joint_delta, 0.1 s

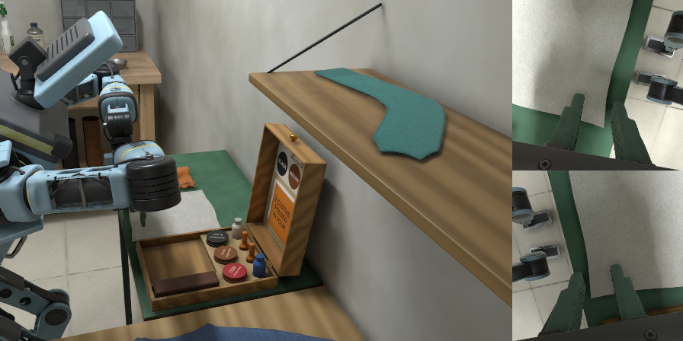R joints 138 33 -110 134 88 -63 9, 360 -77 42, 4 17 -98, 100 1 5, 29. L joints 130 41 -102 135 -94 71 5, 364 107 43, 4 -18 -98, -100 -1 -4, 30. Torso joints 332. Base. Camera 230 -1276 799, 33 83 -44, 94 -34 6

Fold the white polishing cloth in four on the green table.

R480495487497469508509500 L480500486502464492508500 B500500500
